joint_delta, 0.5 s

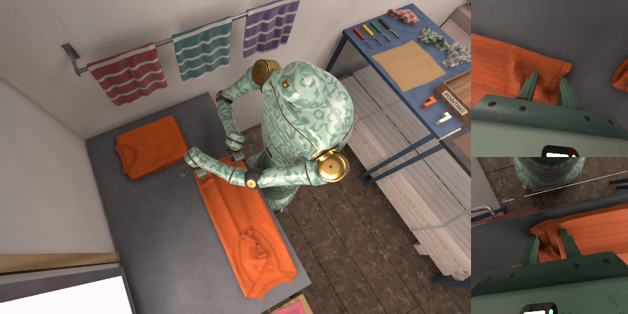R joints 37 29 -67 126 88 -132 -53, 297 -86 797, 0 4 -100, 0 100 4, 44. L joints 63 -19 -62 42 75 -111 -90, 498 -95 797, -1 5 -100, 0 -100 -5, 44. Torso joints 309. Base. Camera 522 326 1996, -18 -32 -93, -89 46 1

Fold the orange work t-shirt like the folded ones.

R496500502494492507490500 L498500499497497506496497 B500500500
